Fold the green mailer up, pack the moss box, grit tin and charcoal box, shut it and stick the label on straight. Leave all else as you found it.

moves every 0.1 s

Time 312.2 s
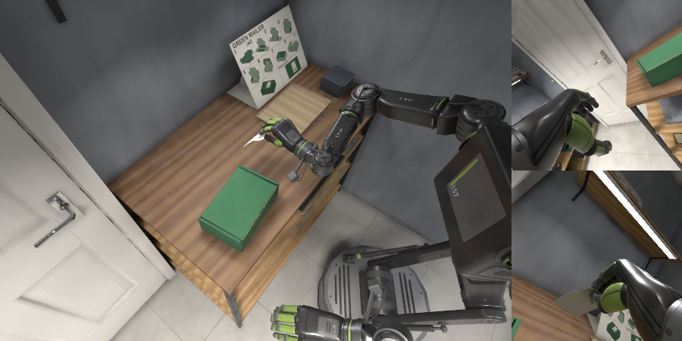C554 R508677413439556556458417538000t515539624i521551625m503552626r487554621l472549609e595660440 L525686280459591510588542478069t515495624i521411626m504411625r488410621l473411609e611653206

R486498442502502502500e465509450
R485498442502502503500e469506448
R485498442503501503500e473504445
R486498443503501503500e477503442
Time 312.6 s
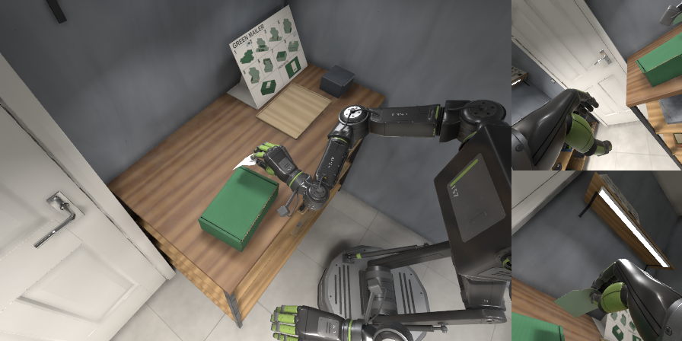C554 R501676387439551560463414535000t515539624i521551625m503552626r487554621l472549609e581664417 L525686280459591510588542478069t515495624i521411626m504411625r488410621l473411609e611653206

R486498443502502502500e482502439
R487499447501501502500e487501440
R493498468
R499498490500500501500t501505498i500496499m501499499
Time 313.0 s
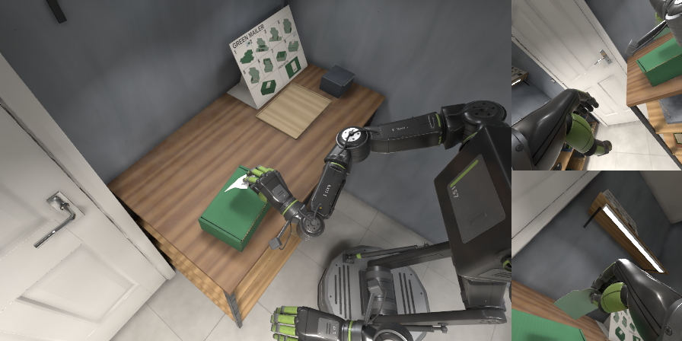C554 R496676368439549562465413534000t516539624i521551625m503552626r487554621l472549609e576664395 L525686280459591510588542478069t515495624i521411626m504411625r488410621l473411609e611653206

R501499502500500500500t501504499
hold
R501500502501499500500t501506498i499495498m500498499
R500505500505498499500t502516494i499491496m500496498r500499500
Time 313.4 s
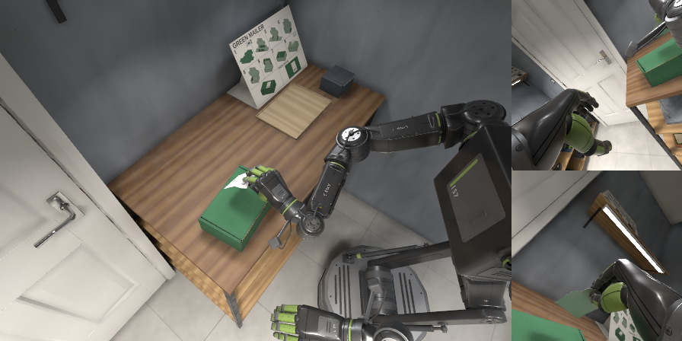C554 R496676369438548563465412533000t516540624i521551625m504552625r487554621l472549609e576664395 L525686280459591510588542478069t515495624i521411626m504411625r488410621l473411609e611653207

R499510499509497498500t503526487i498485493m500493496r501498499
R498512500511496498500t504528486i498484492m500492496r501497499
R498511500511496498500i496483492m501492496
R500511501t505522489m501492496
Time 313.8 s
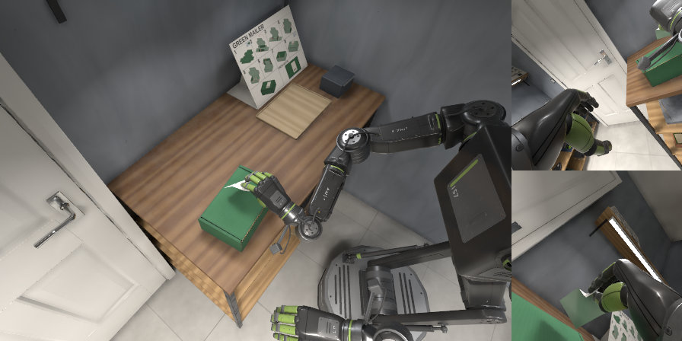C554 R495682369437540566461410517000t514546621i523549625m504551625r488551620l472549609e577666395 L525686280459591510588542478069t515495624i521411626m504411625r488410621l473411609e611653206

R501510501t506521489i496483492m501490495
R501510500m501490495
R502510500500500500500t507522489i496483491
R502510501
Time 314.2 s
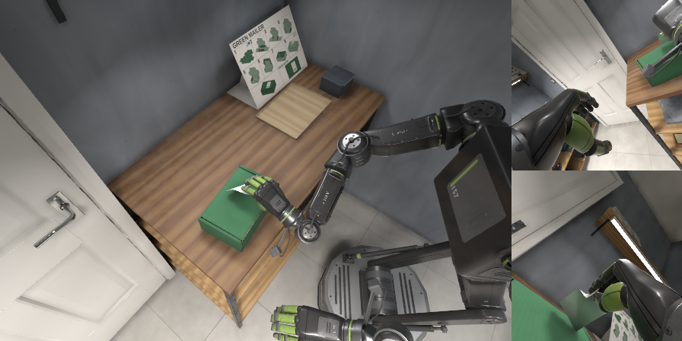C554 R495687368436540566461410516000t513545621i522549625m504551625r488551620l472549609e578668394 L525686280459591510588542478069t515495624i521411626m504411625r488410621l473411609e611653206

R502510501
R504510500
R507509497
R508509497t509522489i497482492m501489495
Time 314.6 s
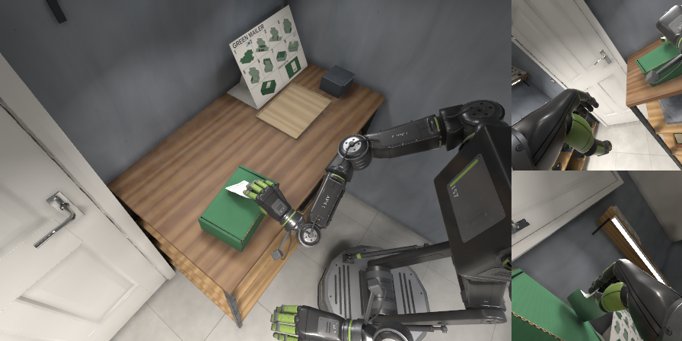C554 R497691367436540566461410517000t513545622i522549625m504551625r488551620l472549609e579671392 L525686280459591510588542478069t515495624i521411626m504411625r488410621l473411609e611653206

R508509497
R505505499
Rt510524488i498481490
R501499501
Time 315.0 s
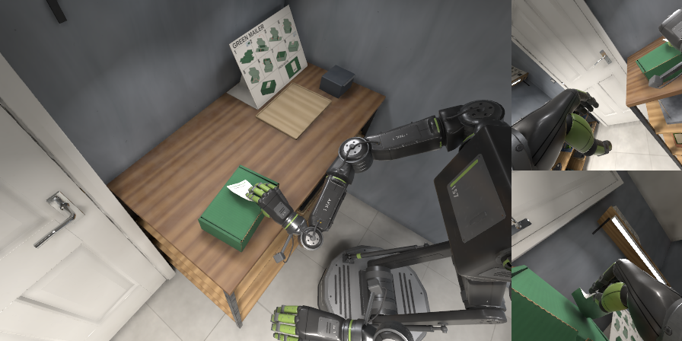C554 R498694367436540566461410516000t513544622i521549625m505550626r488551620l472549609e580673391 L525686280459591510588542478069t515495624i521411626m504411625r488410621l473411609e611653206

hold
hold
hold
R502498502t511524488m500488494
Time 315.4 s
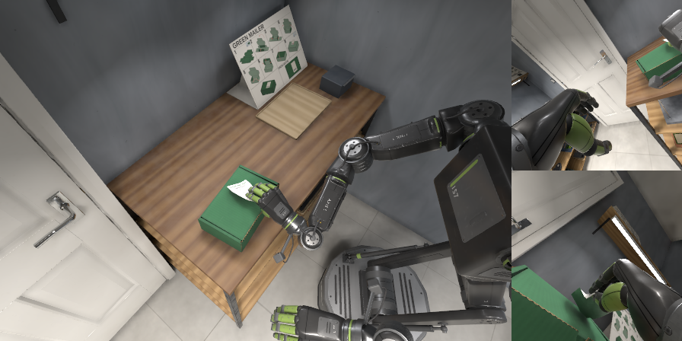C554 R498694367436540566461410517000t513545622i521549625m505551626r488551620l472549609e580673391 L525686280459591510588542478069t515495624i521411626m504411625r488410621l473411609e611653206

R502498503
hold
Rt512525488m497486491
hold
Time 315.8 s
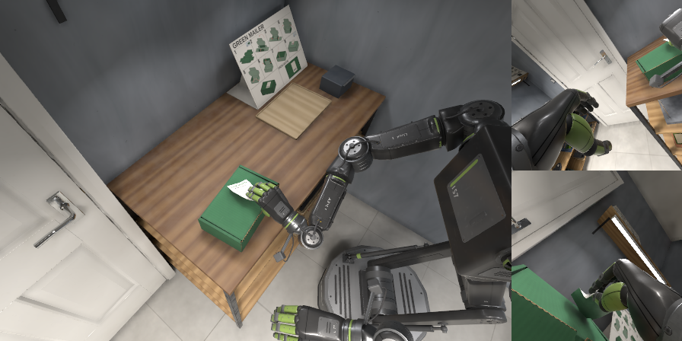C554 R498694367436540566461410517000t513545622i521549625m505551626r488551620l472549609e580673392 L525686280459591510588542478069t515495624i521411626m504411625r488410621l473411609e611653206

hold
Rt513518491i498485493m501491495
Rt512514494i499488495m501493497r500501501
Rt510510496i498489496m501494497
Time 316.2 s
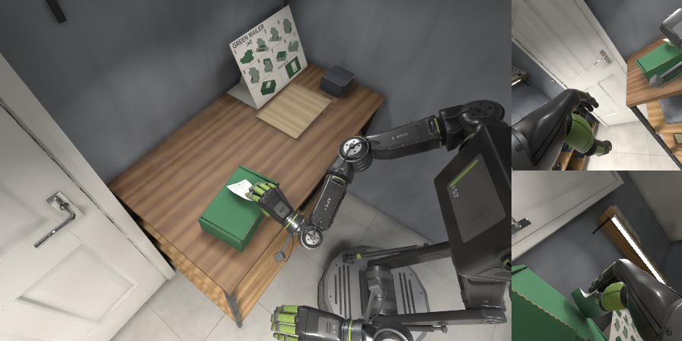C554 R498694367436540566461410517000t515545622i524549625m504550626r488552621l472549609e580673392 L525686280459591510588542478069t515495624i521411626m504411625r488410621l473411609e611653206

Rt508508497m500493496
Rt507506498i497490496m501495497
Rt508506498i499492497
Rt507505499i499494498m501497498
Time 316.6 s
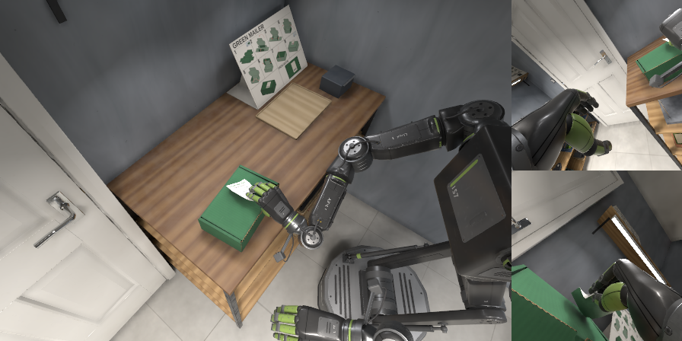C554 R498694367436540566461410517000t513543623i521548625m504550626r488552621l472549609e580673392 L525686280459591510588542478069t515495624i521411626m504411625r488410621l473411609e611653206

Rt506504499r499501500
Ri499495498
hold
Rt506504499i500496498
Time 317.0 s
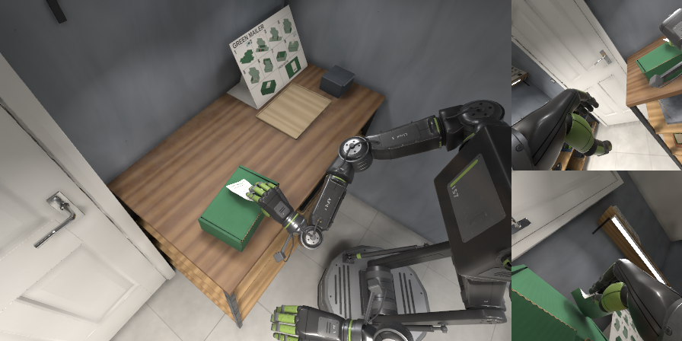C554 R498694367436540566461410517000t513541623i521548625m504550626r487553621l472549609e580673392 L525686280459591510588542478069t515495624i521411626m504411625r488410621l473411609e611653206

R501494501
R502489501
R502489501501496498500
R501493501501492495500i499498499
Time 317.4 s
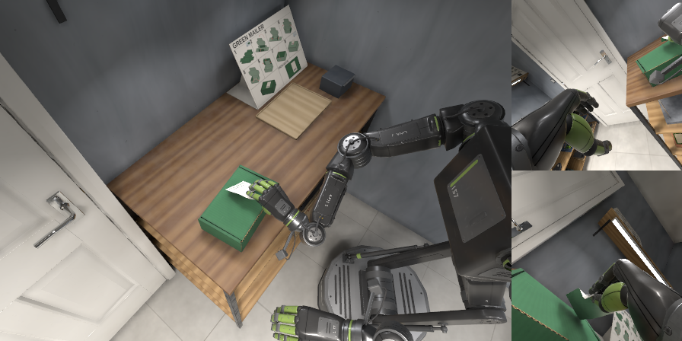C554 R498690367435541564458410514000t513541623i521547625m504550626r487553621l472549609e579671395 L525686280459591510588542478069t515495624i521411626m504411625r488410621l473411609e611653206

R500496502501490493500
R500497502501490493500
R501497502501489493500
R501497502501489493500
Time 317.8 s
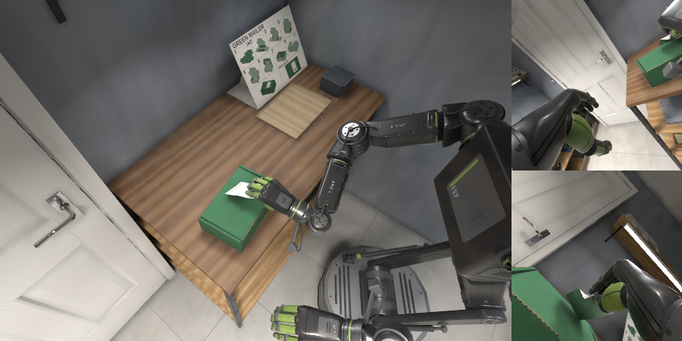C554 R498690367430547554447416505000t512541624i520547625m504550626r487553621l472549609e579668405 L525686280459591510588542478069t515495624i521411626m504411625r488410621l473411609e611653206

R500497502501489493500
R500497502501489493500
R500497502501489493500
R500498502501490493500
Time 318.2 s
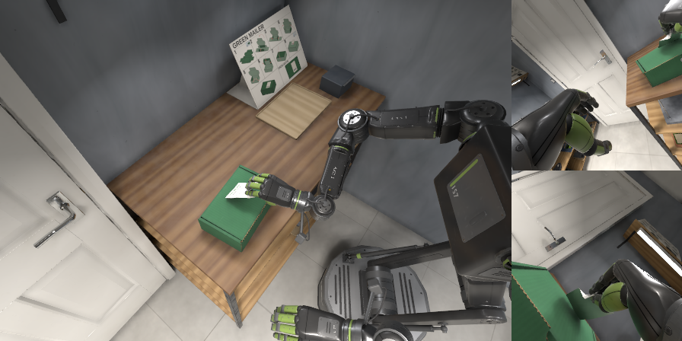C554 R497689367428554543438422494000t512541624i520547625m504550626r487553621l472549609e581665414 L525686280459591510588542478069t515495624i521411626m504411625r488410621l473411609e611653206

R500500501500493495500e501491511
R501502501500496497500
R501504501
R501505501
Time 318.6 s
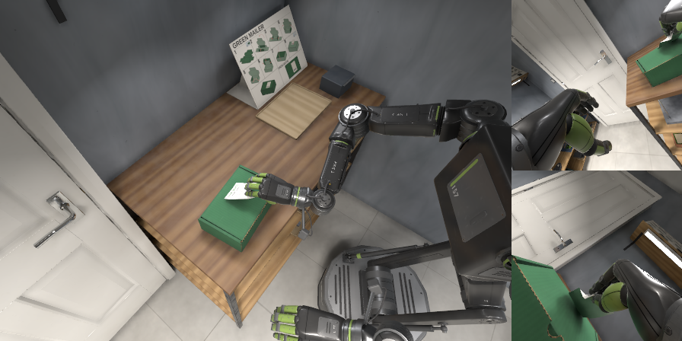C554 R497691367428557540435425490000t512541624i520547625m504550626r487553621l472549609e581663418 L525686280459591510588542478069t515495624i521411626m504411625r488410621l473411609e611653206

R501506500
R501505500
hold
hold
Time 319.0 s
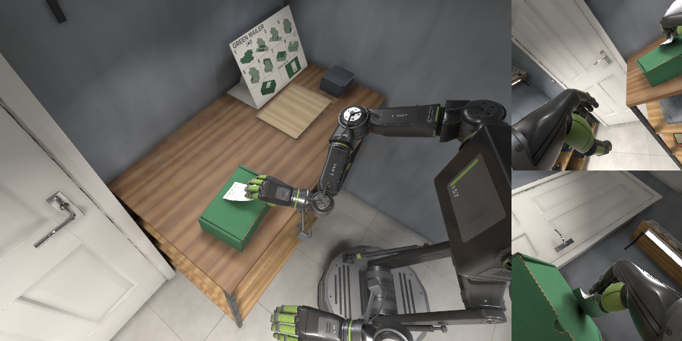C554 R497693367428557540435425490000t512541624i520547625m504550626r487553621l472549609e582664417 L525686280459591510588542478069t515495624i521411626m504411625r488410621l473411609e611653206

hold
R502501501501500502500t507508497
R503503500501500503500i500497499
R504504499502500503500
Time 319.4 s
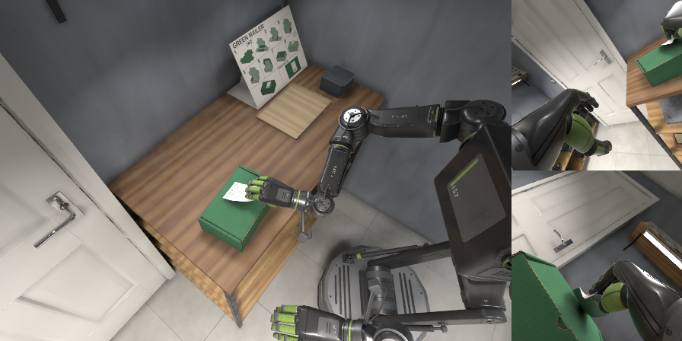C554 R497694367427555540437423489000t513541623i521547625m504550626r487553621l472549609e582665417 L525686280459591510588542478069t515495624i521411626m504411625r488410621l473411609e611653206

R503504499502500503500t507508498
R503504500502500504500
R503503500502500503500t505506499m500497499
R502501500501500502500t502502500i500499500m500499500
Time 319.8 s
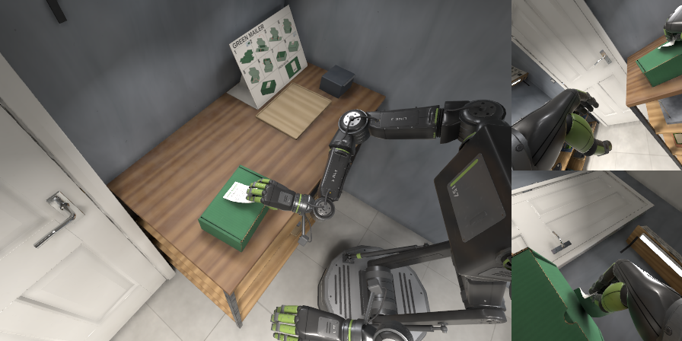C554 R498696366424550542440421487000t513541623i521548625m504550626r487553621l472549609e582667415 L525686280459591510588542478069t515495624i521411626m504411625r488410621l473411609e611653206

Rt500499500i500501501m500501500r500501500l500501500
Rt500496500i500503501m500503500r500504500l500504500
R502499501t500494499i500505500m500505499r500506500l500505500
Rt502487500i500517501m500513499r500509500l500514500
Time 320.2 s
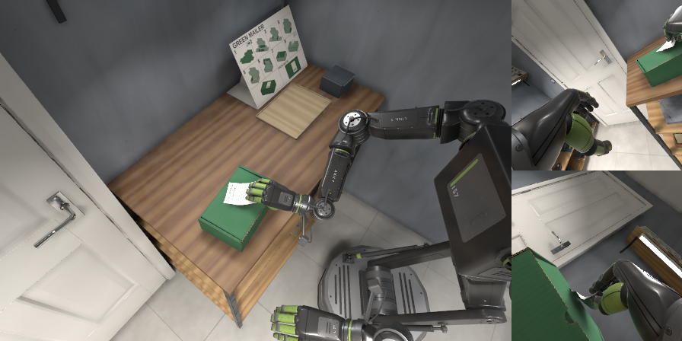C554 R498696366424550542441420487002t512536623i521551626m504555626r487558621l472554609e582667415 L525686280459591510588542478069t515495624i521411626m504411625r488410621l473411609e611653206

R501499501t503486500i500510499m500510499
Rt503487501i500510499m500506500
Rt502491500i500504499r500502501l500504500
Rt501495500
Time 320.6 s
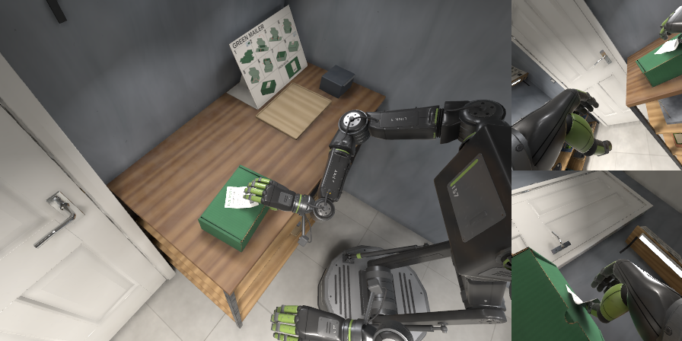C554 R498696366424550542441420487027t516521624i521563625m504563625r487564622l472565609e582667415 L525686280459591510588542478069t515495624i521411626m504411625r488410621l473411609e611653206

Rt501498500
Rt500501501
Rt500502501
Rt500504501
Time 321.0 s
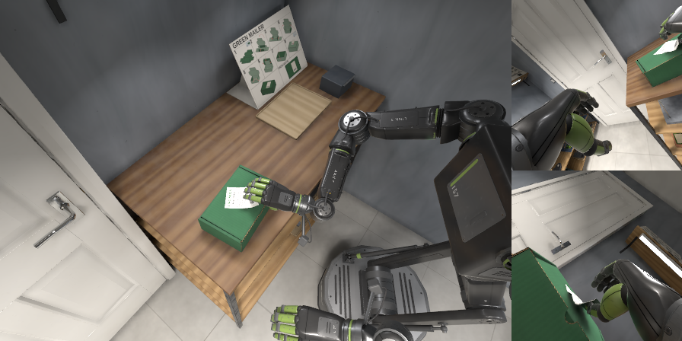C554 R498696366424550542441420487027t516522624i521563625m504563625r487564622l472566609e582667415 L525686280459591510588542478069t515495624i521411626m504411625r488410621l473411609e611653206

Rt500504500
Rt499504500
Rt499503500
hold
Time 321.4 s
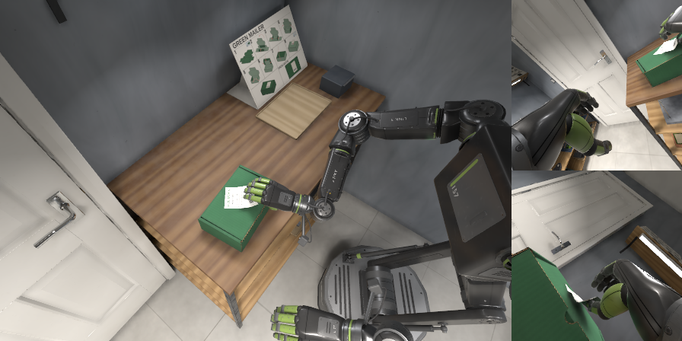C554 R498696366424550542441420487023t515526625i521563625m504563625r487564622l472566609e582667415 L525686280459591510588542478069t515495624i521411626m504411625r488410621l473411609e611653206

Rt499502500
hold
hold
hold
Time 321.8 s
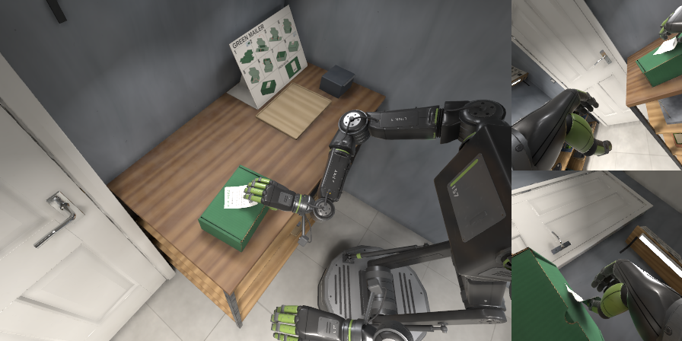C554 R498696366424550542441420487021t515528625i521563625m504563625r487564622l472566609e582667415 L525686280459591510588542478069t515495624i521411626m504411625r488410621l473411609e611653206

Rt500499500
hold
hold
hold
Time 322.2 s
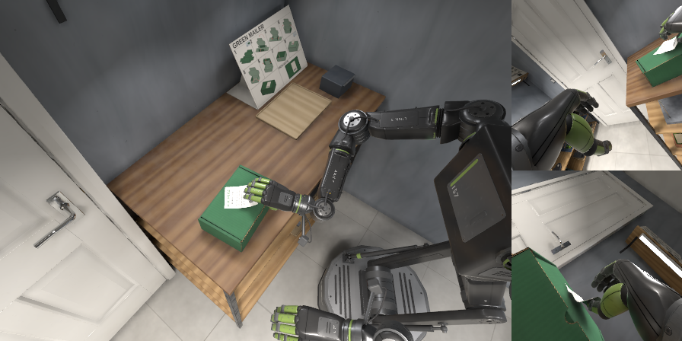C554 R498696366424550542441420487022t515527625i521563625m504563625r487564622l472566609e582667415 L525686280459591510588542478069t515495624i521411626m504411625r488410621l473411609e611653206

Rt501499499
hold
hold
hold
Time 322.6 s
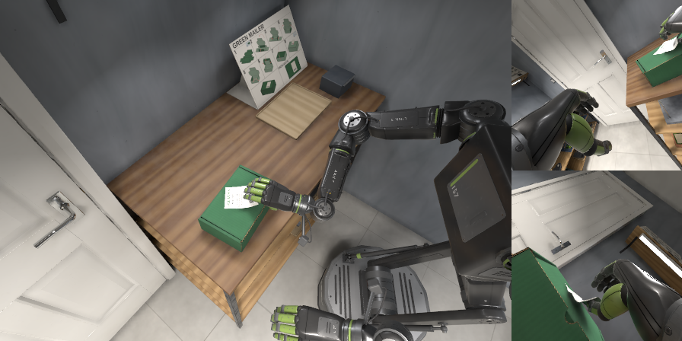C554 R498696366424550542441420487023t515526624i521563625m504563625r487564622l472566609e582667415 L525686280459591510588542478069t515495624i521411626m504411625r488410621l473411609e611653206

hold
Rt500500501
hold
hold
hold
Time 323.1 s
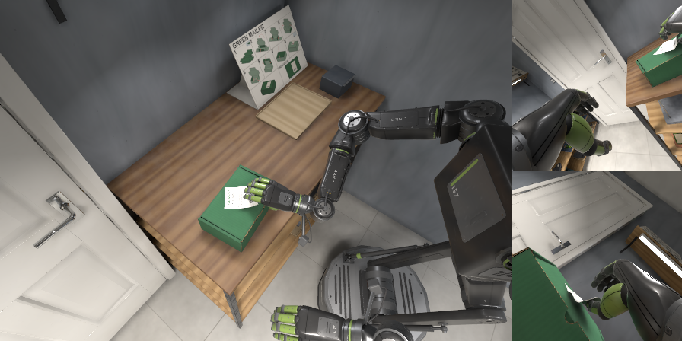C554 R498696366424550542441420487023t515526625i521563625m504563625r487564622l472566609e582667415 L525686280459591510588542478069t515495624i521411626m504411625r488410621l473411609e611653206

Rt500501500i500496500m500495500r500494500l501494500
hold
Ri500496500m500495500r500494500l500494500
Ri500496500m500495500r500494500l500495500
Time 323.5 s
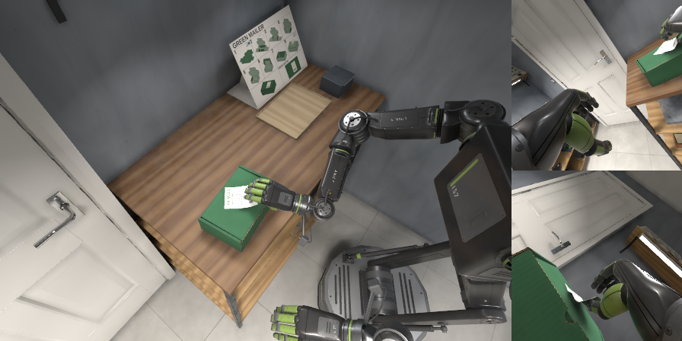C554 R498696366424550542441420487018t515527625i521560625m504558625r487558622l473560609e582667415 L525686280459591510588542478069t515495624i521411626m504411625r488410621l473411609e611653206

Ri500496500m500495500r500494500l500495500
Ri500496500m500495500r500494499l500495500
Ri500496500m500495500
Ri500496500
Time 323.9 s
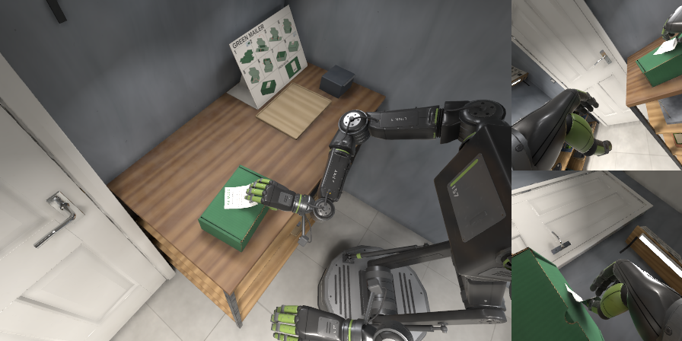C554 R498696366424550542441420487012t515527625i521555625m504552626r487551621l472554609e582667415 L525686280459591510588542478069t515495624i521411626m504411625r488410621l473411609e611653206

Ri500495500
Rt500507499i500499499m500500499r500497500l500496500
Rm500500499
Rt500507499i500500499m500498500r500497500
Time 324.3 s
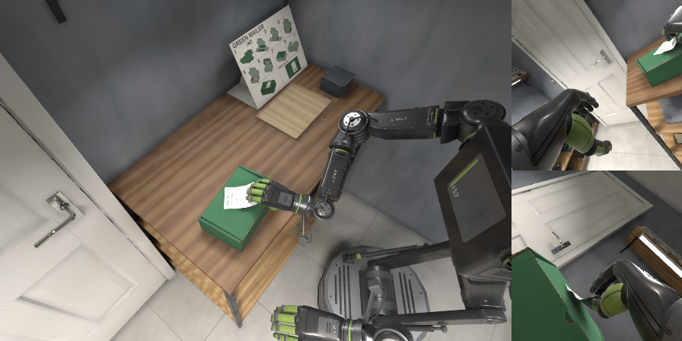C554 R498696366424550542441420487004t515532624i521551624m504550625r487549621l472550610e582667415 L525686280459591510588542478069t515495624i521411626m504411625r488410621l473411609e611653206

Rm500498500
hold
Rt500502500
Rm500499500
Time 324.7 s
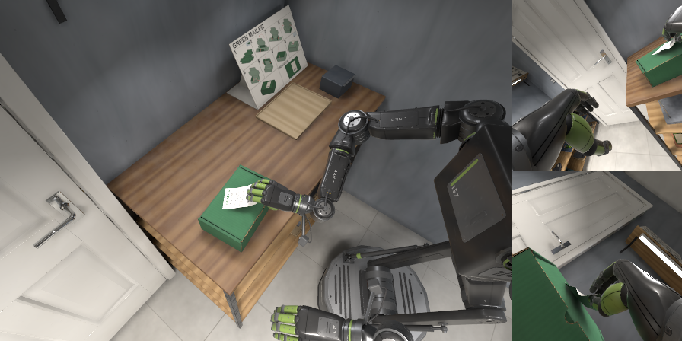C554 R498696366424550542441420487000t515535623i521551624m504549625r487547621l472549609e582667415 L525686280459591510588542478069t515495624i521411626m504411625r488410621l473411609e611653206

hold
Ri500499501
Rt500501500m500499500
Ri500498500
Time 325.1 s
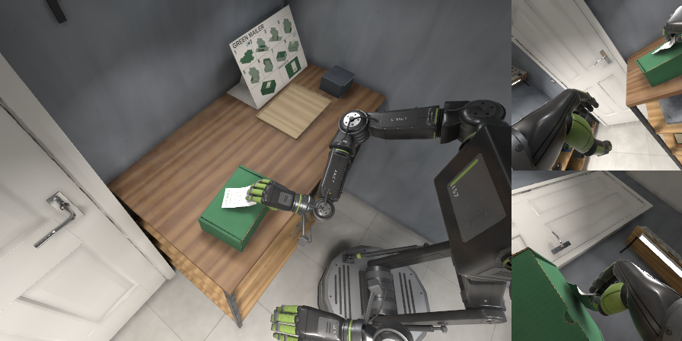C554 R498696366424550542441420487000t515536624i521551625m504548625r487547621l472549609e582667415 L525686280459591510588542478069t515495624i521411626m504411625r488410621l473411609e611653206

Rt500502499i500498499m500498499
hold
Ri500499500m500498500
Rt500502500m500499500
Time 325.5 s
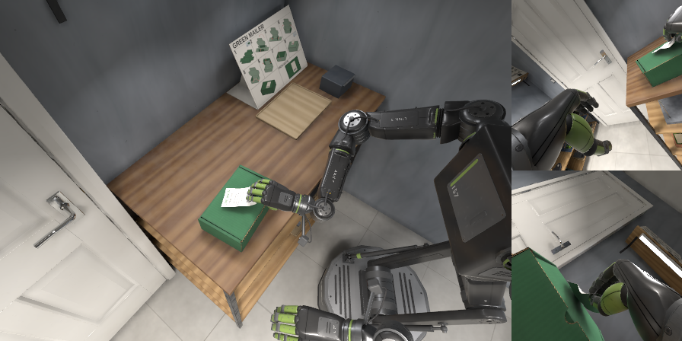C554 R498696366424550542441420487000t515536623i521550625m504547625r487547621l472549609e582667415 L525686280459591510588542478069t515495624i521411626m504411625r488410621l473411609e611653206

hold
hold
Ri500498500
Rt500503499
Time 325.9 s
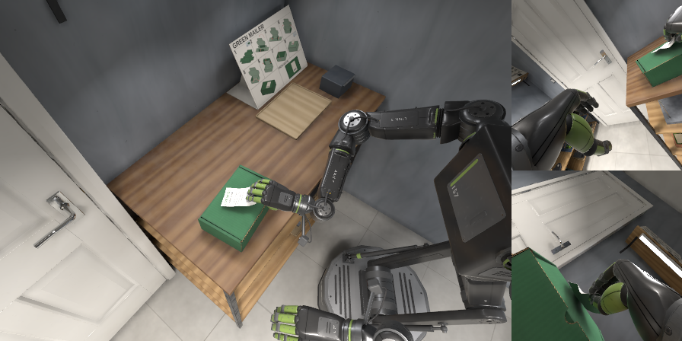C554 R498696366424550542441420487000t515537624i521549625m504547625r487547621l472549609e582667415 L525686280459591510588542478069t515495624i521411626m504411625r488410621l473411609e611653206

hold
R501498501
R501495501500501500500i499498499
R501494500500503500500
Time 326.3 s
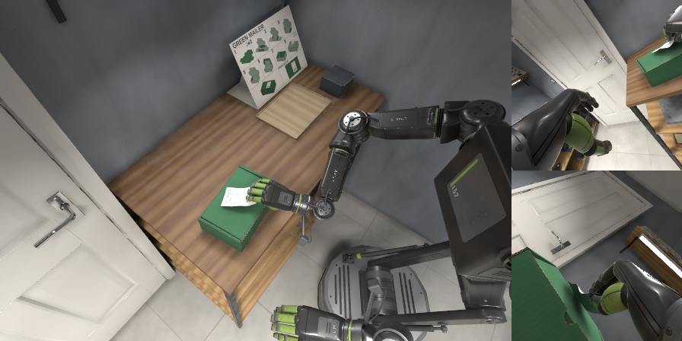C554 R498695366424550542441420487000t515537624i521549625m504547625r487547621l472549609e582667415 L525686280459591510588542478069t515495624i521411626m504411625r488410621l473411609e611653206

R501496499500506500500
R500498500500509500500
R499499500500511500500
R499499499500511500500e494501478
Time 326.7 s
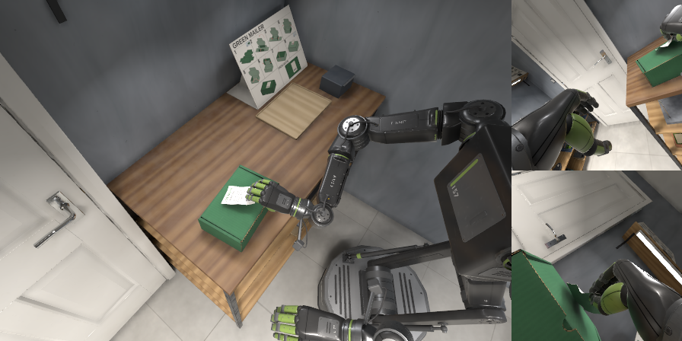C554 R498695366430550551440420495000t515537624i521549625m504547625r487547621l472549609e581669409 L525686280459591510588542478069t515495624i521411626m504411625r488410621l473411609e611653206

R500499499500510500500
R500498499500510500500
R500499500499511500500
R499499500499511500500
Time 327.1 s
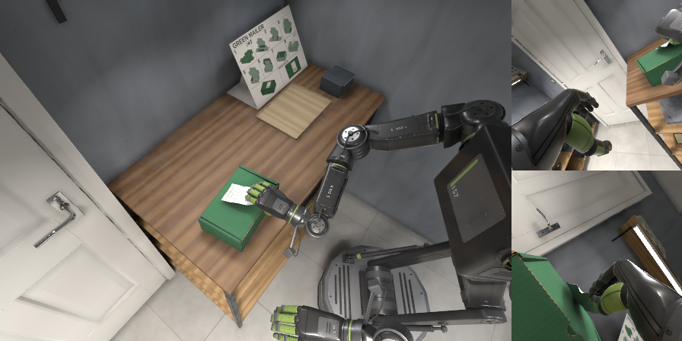C554 R497694366439550562440420505000t515537624i521549625m504547625r487547621l472549609e579669400 L525686280459591510588542478069t515495624i521411626m504411625r488410621l473411609e611653206

R499500499500510500500
R500499499500509500500
R500499499500508500500
R500500500500507500500
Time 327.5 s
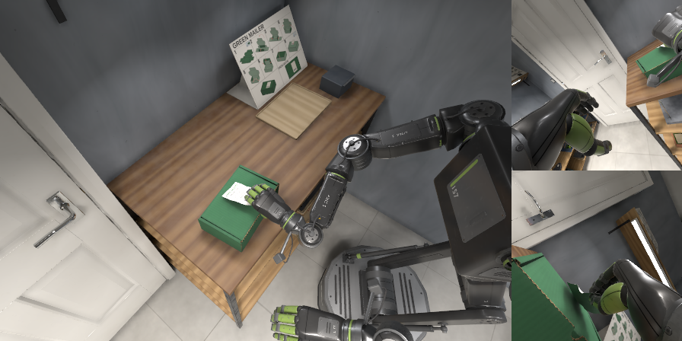C554 R497695366448550570441421513000t515537624i521549625m504547625r487547621l472549609e578670391 L525686280459591510588542478069t515495624i521411626m504411625r488410621l473411609e611653206

R501502501e503506488
R501503501e504508494
R501502501
hold
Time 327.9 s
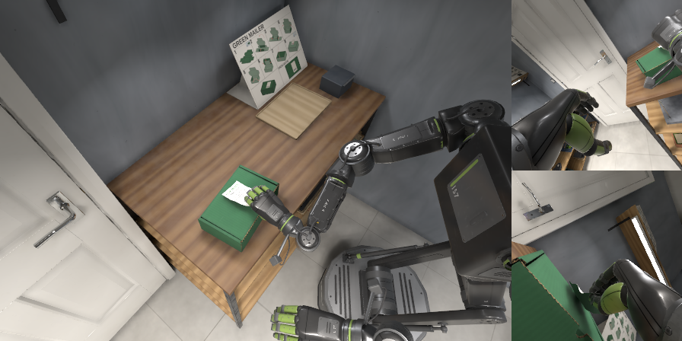C554 R497696366451550571441421515000t515537624i521549625m504547625r487547621l472549609e580672388 L525686280459591510588542478069t515495624i521411626m504411625r488410621l473411609e611653207

hold
Rt500502500i500499500
Rt500501500
Rt500498500i500501500m500502500r500502500l500502500
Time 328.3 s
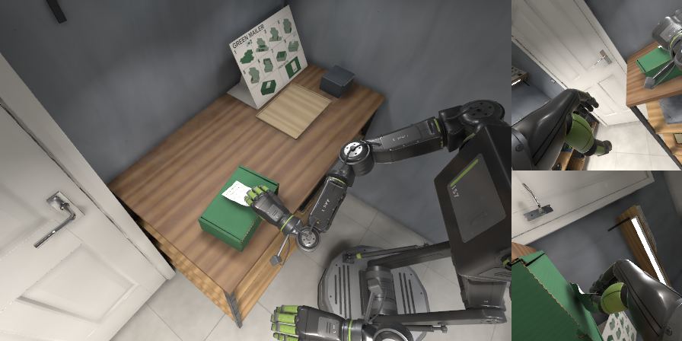C554 R497696366451550571441421515000t515537624i521549625m504547625r487547621l472549609e580672388 L525686280459591510588542478069t515495624i521411626m504411625r488410621l473411609e611653206

Rt500496500i500505500m500504500r500504500l500504500
Rt500493500i500510500m500509500r500510500l500508500
Rt500491500i500514501m500513500r500514501l500515500
Rt500491500i500513501m500511500r500511500l500511500
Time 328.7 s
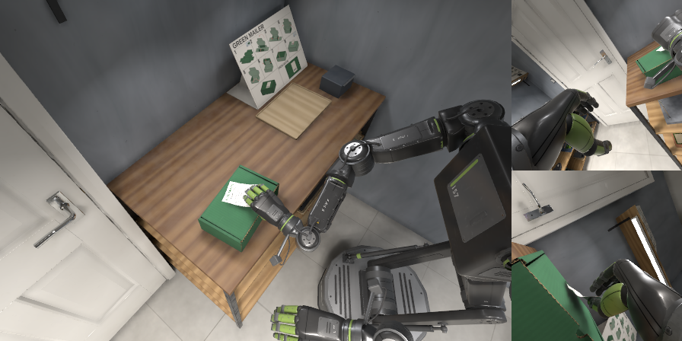C554 R497696366451550571441421515012t515530624i520556625m504556625r487557621l472559609e579672388 L525686280459591510588542478069t515495624i521411626m504411625r488410621l473411609e611653206

Rt500493500i500506500
hold
hold
hold
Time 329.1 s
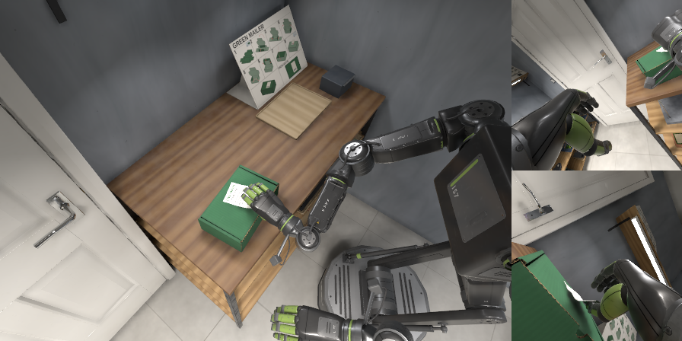C554 R497696366451550571441421515025t515523624i520562626m504562625r487563621l472565609e579672388 L525686280459591510588542478069t515495624i521411626m504411625r488410621l473411609e611653206

Rt500501500
hold
Rt500502501
Rt500502501
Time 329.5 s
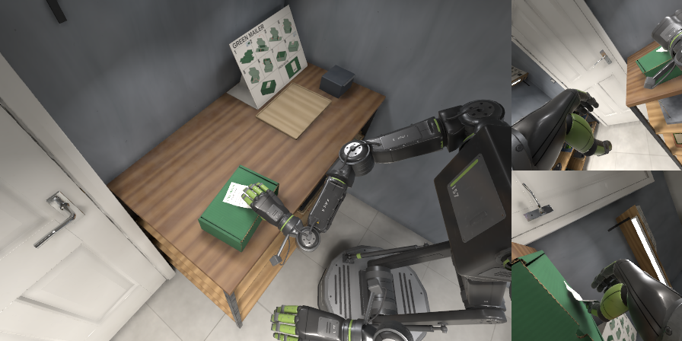C554 R497696366451550571441421515024t515524624i520562625m504562625r487563621l472565609e579672388 L525686280459591510588542478069t515495624i521411626m504411625r488410621l473411609e611653206

hold
Rt500502500
hold
hold
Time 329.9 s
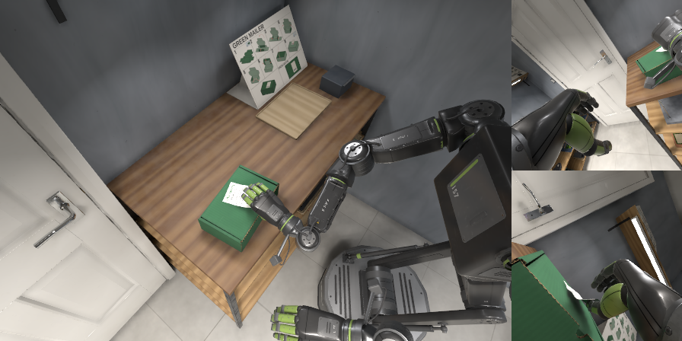C554 R497696366451550571441421515022t515526625i521562625m504562625r487563621l472565609e579672388 L525686280459591510588542478069t515495624i521411626m504411625r488410621l473411609e611653206

hold
R501499501499502500500t500501499
R500499500497504499500
R500499500496504498500
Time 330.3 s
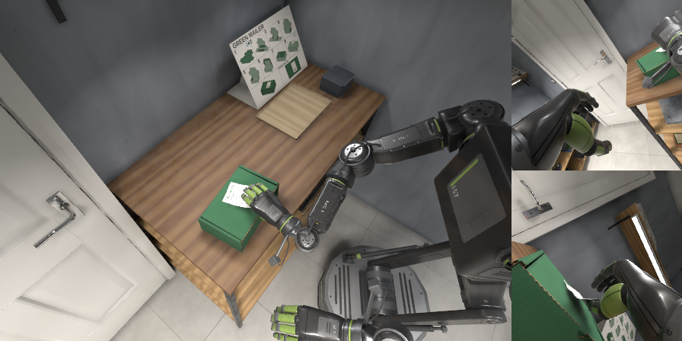C554 R496696365453552572441421518020t515527624i521562625m504562625r487563621l472565609e579672386 L525686280459591510588542478069t515495624i521411626m504411625r488410621l473411609e611653206

R499499500497504498500
R499499500497505498500
R500498500497505498500
R500498500497504498500t499499500
